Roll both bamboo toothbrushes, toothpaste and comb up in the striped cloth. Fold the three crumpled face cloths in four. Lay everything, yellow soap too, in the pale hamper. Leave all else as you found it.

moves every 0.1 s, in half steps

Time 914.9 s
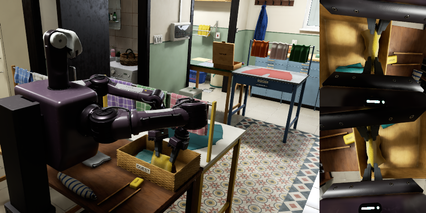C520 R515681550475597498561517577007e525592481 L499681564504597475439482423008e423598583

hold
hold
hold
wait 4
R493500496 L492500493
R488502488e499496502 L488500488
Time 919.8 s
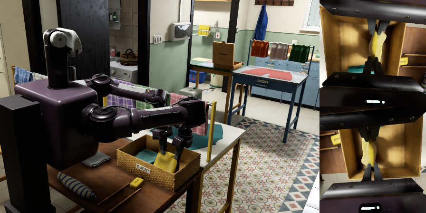C520 R522682559480598506562508578007e524591484 L506682572509598481438491422008e426596579

R503492506505500496500 L500492504505500496500
R501492505 L500492507
L498496503503500499500
R499498502501500498500 L497498501
L496498500501500498500
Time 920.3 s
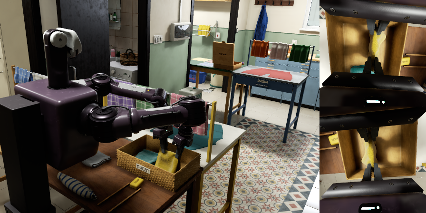C520 R523681560482598508562505578007e524591484 L507681573511598484438494422008e426596579

hold
hold
hold
hold
hold
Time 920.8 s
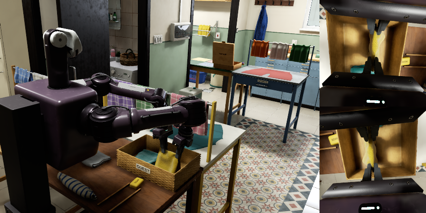C520 R523681560482598508562505578007e524591484 L507681573511598484438494422008e425595580

hold
hold
hold
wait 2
R491498492500500500500e498494503 L491498492500500500500
R485498486499500502500 L486498485499500502500
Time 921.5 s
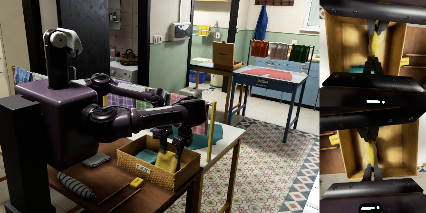C520 R522681559482598508562506578007e524590484 L506681572511598484438494422008e425596581

R484496484 L482496483
R486496485499500502500 L483496485497500501500
R486498485497500501500 L484498484
R486498485497500501500 L484498484497500501500
R484498484497498501500 L483498485
